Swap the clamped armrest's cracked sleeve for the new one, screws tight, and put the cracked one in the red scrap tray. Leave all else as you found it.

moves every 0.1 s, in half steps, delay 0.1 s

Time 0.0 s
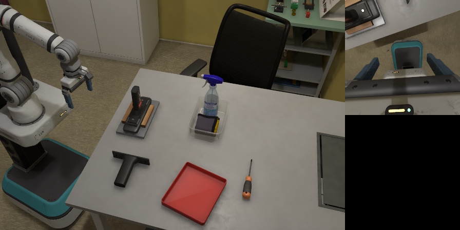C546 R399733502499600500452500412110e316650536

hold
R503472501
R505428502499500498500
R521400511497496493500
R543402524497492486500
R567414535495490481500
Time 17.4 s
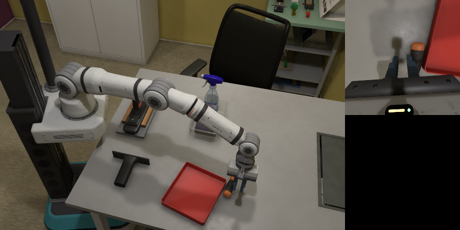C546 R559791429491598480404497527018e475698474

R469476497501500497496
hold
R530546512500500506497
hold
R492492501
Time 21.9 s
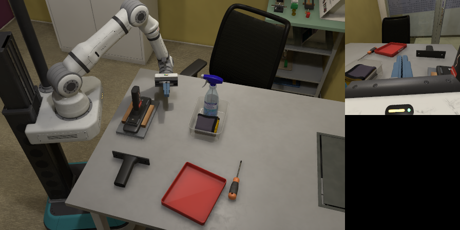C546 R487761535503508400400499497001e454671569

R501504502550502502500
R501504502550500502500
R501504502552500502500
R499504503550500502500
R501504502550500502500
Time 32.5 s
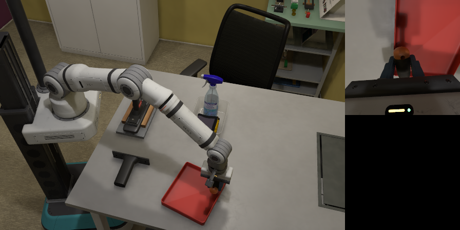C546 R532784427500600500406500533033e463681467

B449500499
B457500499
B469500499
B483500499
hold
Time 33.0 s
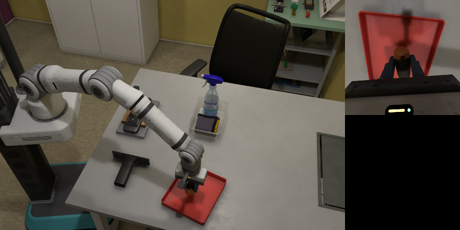C546 R511784426501600500406500533033e440681465

hold
R500498500
hold
hold
hold
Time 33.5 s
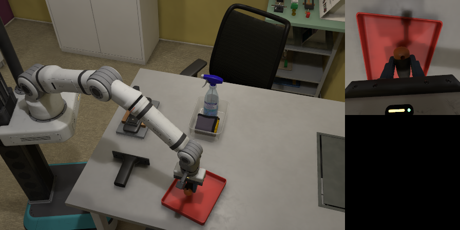C546 R510784426500600500406500533033e438681465

hold
R492474507481500507505 B500500500
R485450516460500513500
R478432538448500515500
R469434554448500515500
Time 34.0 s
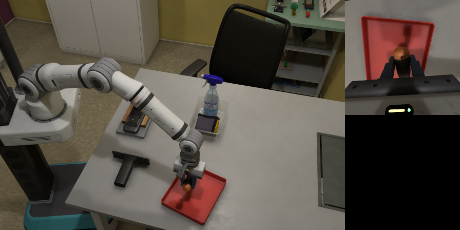C546 R508778428495598483406500533033e438676470

R461438571451500517500
R455438585453500516500
R452444593454500515500
R453450597455500517500
R451454598457500516500
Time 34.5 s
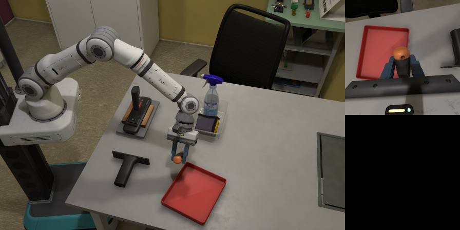C546 R498764447482582445405501532033e436659492

R452458599456502514500
R451462602456502514500
R450468605454500515500
R451472602453500516500
R451476598451502517500
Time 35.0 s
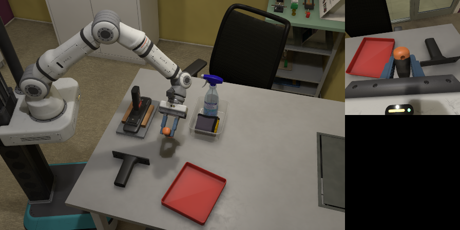C546 R486754473473552419405501532033e437656513

R459486588451502517500
R465496576449502517500
R474508555449500517500
R482516537453500516500
R492522518470500511500
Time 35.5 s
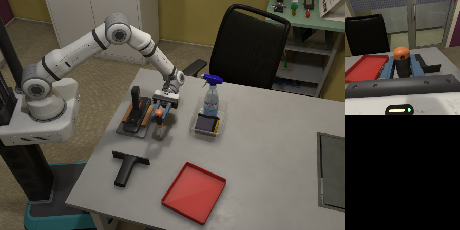C546 R478752492468509405405500532033e442670532

R497522508
R500518506
R504514516500500500500
R509518531
R515522539506502500500
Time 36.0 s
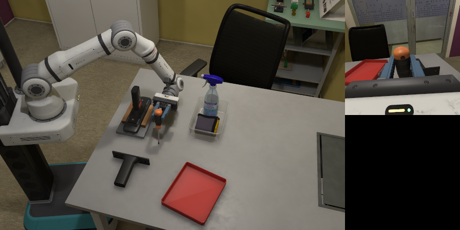C546 R478756496468497405405500532033e446680536

R514524537521502494500
R512524532538500488500
R508518527547500484505
R507514523549500483500
R506510515549500483500
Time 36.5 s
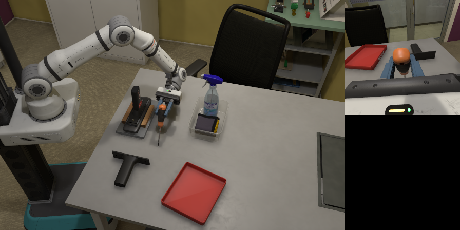C546 R481760504468523408405500532032e444677539

R503508507549500483505
R501506502549500483500
R501504502547500484500
R501504504547500484500
R501504504549500483500
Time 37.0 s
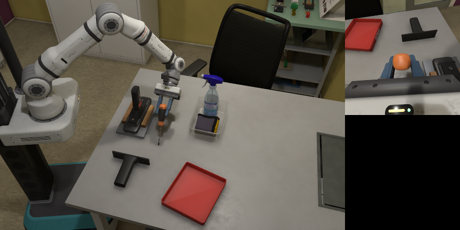C546 R481762506475562425405500532032e436660533

R501504504549500483500
R503504503548500486500
R504504505548500486500
R502502506546500485500
R501500502530500489500
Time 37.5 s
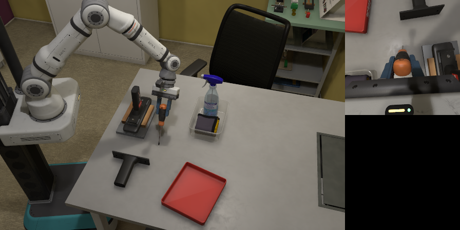C546 R482763507485589457405500532032e427646523

hold
hold
hold
hold
R500492500502500499490
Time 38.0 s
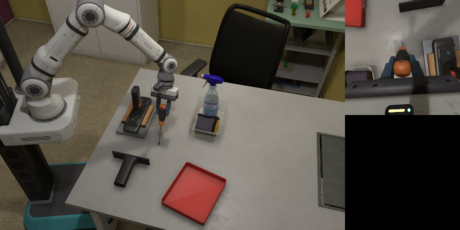C546 R482763507488593465405500532032e424643519

R500482500
R498466501500500500500
R498458501
R500468500
hold
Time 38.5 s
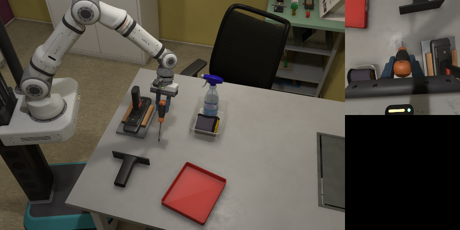C546 R482756507488593465405500532032e421640519

R500498500
R500500500498500501500
hold
hold
R514468531507500497500
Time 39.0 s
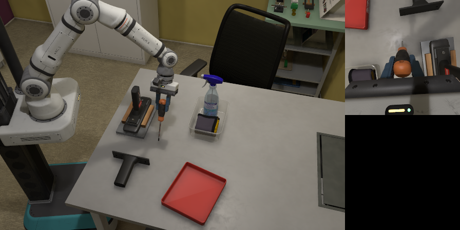C546 R482756507488593464405500532032e420639519

R524440564515500494500
R519426589519498493500
R498438595518498495500
R478446600518500495500
R463454600518500495500
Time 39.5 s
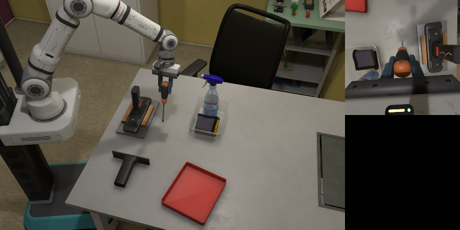C546 R485743525492597476405500532032e414635522

R446464595518500495500
R433474588518500495500
R418486578519500495500
R409500565519500495500
R406526540521500494500
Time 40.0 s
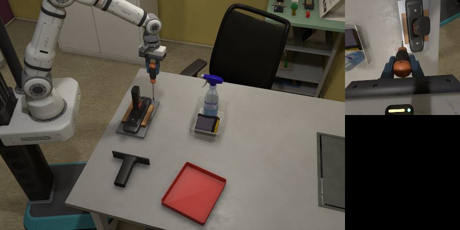C546 R469736548497600491405500531032e399627526

R412544516521500494500
R442534500514500497500
hold
R497502499
hold
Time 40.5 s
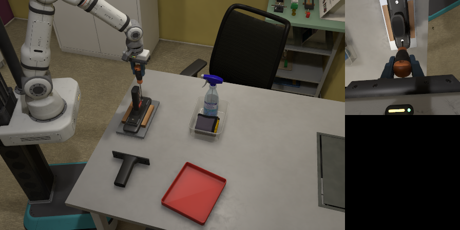C546 R455742552501600503405500531032e389622524

R499500498
hold
R500500500500498500507
R501508502500492500500
R501516502500486500500
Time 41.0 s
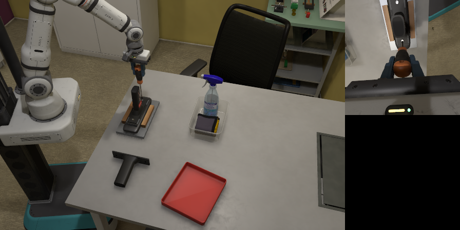C546 R455742551501600503405500531032e389622524

R503520501
R502516499
R500512500
R500510500
R499512498498500501500
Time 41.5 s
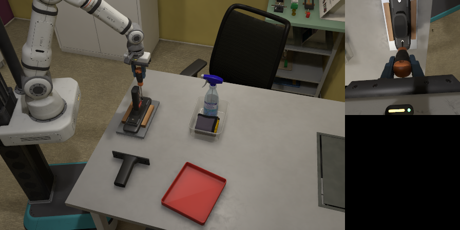C546 R455745552501600503403500525032e391623525

R499512498494500500500
hold
hold
R499508498
hold
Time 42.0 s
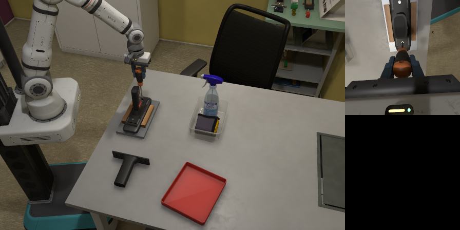C546 R455746552500600500403500525032e392624525

hold
R500506500500500500490
R500504500500492500500
R500504500498454501500
R500504500498414501500
R500504500498390501500
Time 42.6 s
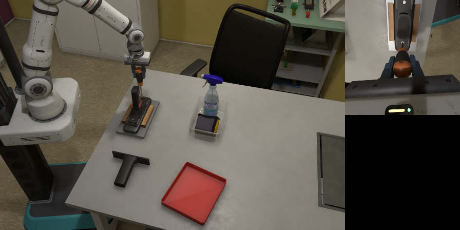C546 R455746551500600500400500506032e392624525

R497504499500384500500
R497504499499384498500
R497504499497384499500
R500504500498384501500
R500504500496384501500
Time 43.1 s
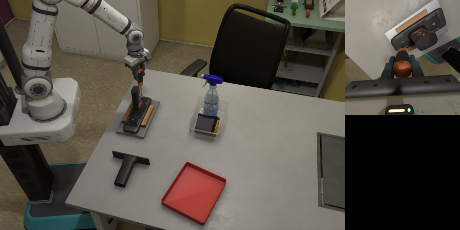C546 R455746551501600501441501419032e392623525

R499504498498384501500
R497504499497384499500
R499504498498384501500
R499504498496384500500
R499504498496384500500
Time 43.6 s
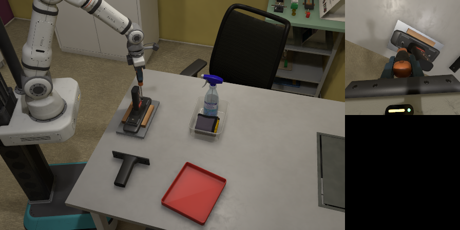C546 R455746552500600501537501407032e392624525

R499504498497384499500
R499504498497384499500
R499504498496384500500
R499504498497384499500
R499504498497384499500
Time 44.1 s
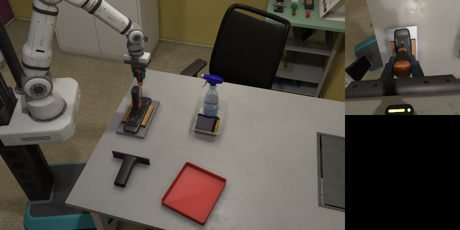C546 R455746552500600501598500482032e392624525

R499504498497384499500
R500504500497384499500
R500504500497384499500
R499504498497384499500
R499504498497384499500
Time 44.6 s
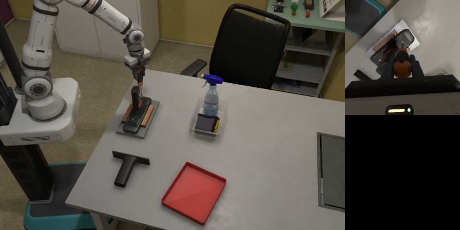C546 R455746552500600501568500573032e392624525

R499504498497392499500
R502504499497428499500
hold
hold
R499504498
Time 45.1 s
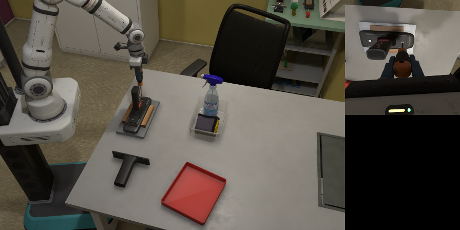C546 R455746552500600500513500599032e392624525

hold
R499500498
R499490498
R500486500500522500500
R500488500500564500500
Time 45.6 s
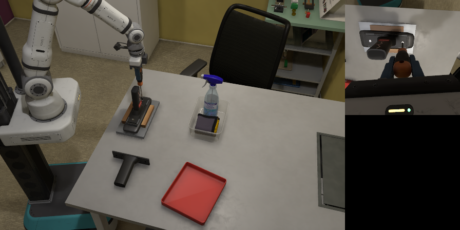C546 R455745551500600500514500599032e391623525

R500496500500598500500
R500500500500612500500
R500500500500614500500
R500498500500612500500
R501498502501612502500
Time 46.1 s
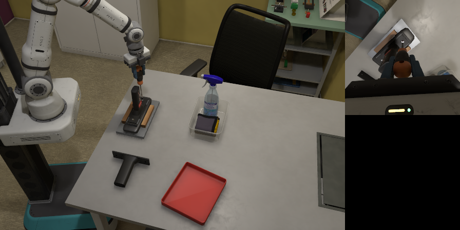C546 R455744551500600500585500553032e391623525

R501498502503612501500
R500500500500614500500
R499500498500614500500
R500500500500612500500
R500500500502612499500
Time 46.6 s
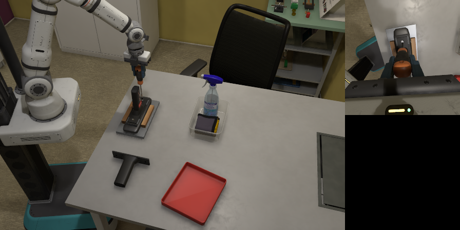C546 R455744552500600500591500458032e391623525

R500500500503612501500
R500498500501614502500
R500498500501614502500
R500500500500614500500
R500500500500612500500
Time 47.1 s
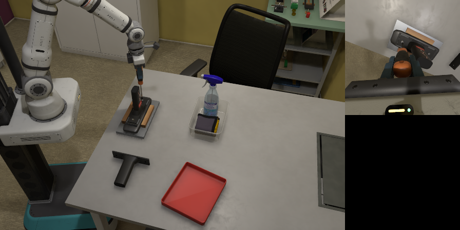C546 R455744552500600500514500401032e391623525

R500498500500612500500
R500498500502612499500
R499500498502614499500
R499500498500614500500
R500500500501614502500
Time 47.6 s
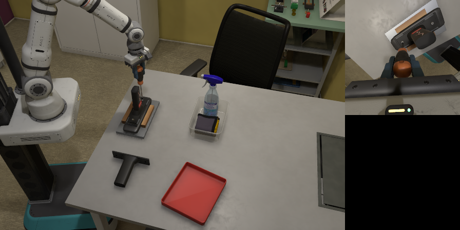C546 R455744551500600500425500434032e391623525

R500498500500612500500
R499498498502612499500
R500504500502588499500
R499514503500548500500
R500516504498490501500
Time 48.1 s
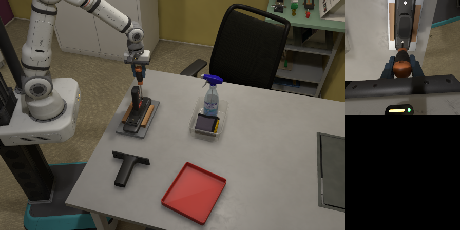C546 R455745551500600500401500516032e391623525

R499510503500436500500
R500504500500400500500
R500504500500388500500
R501504502500386500500
R500504500500384500500
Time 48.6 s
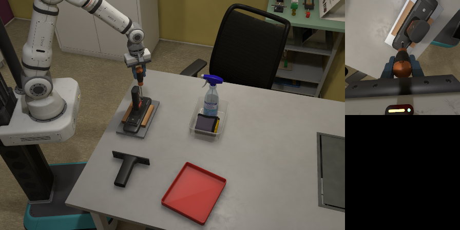C546 R455746552500600500412500452032e392624526

R500504500500384500500
R500504500500386500500
R500504500500386500500
R500504500500384500500
R498504501499384498500
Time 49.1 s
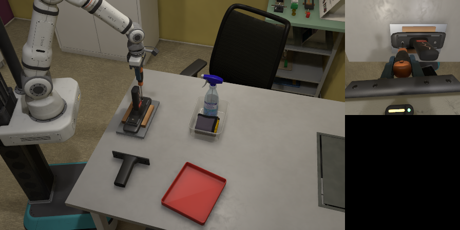C546 R455746552500600500492500400032e392624526

R498504501499384498500
R500504500499386498500
R500504500498386501500
R500504500498386501500
R500504500499384498500
